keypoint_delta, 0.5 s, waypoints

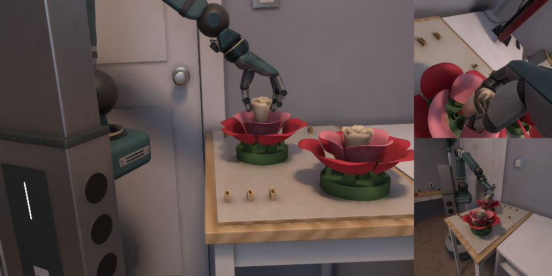R 127 187 931, 0 100 -1, 100 0 4, 43, tips 15 16 124, 21 74 125, 4 75 125. Base. Camera 329, -1 27 96, 100 5 0

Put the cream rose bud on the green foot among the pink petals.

R498507499504501500495501499t500501500i500500500m500499500
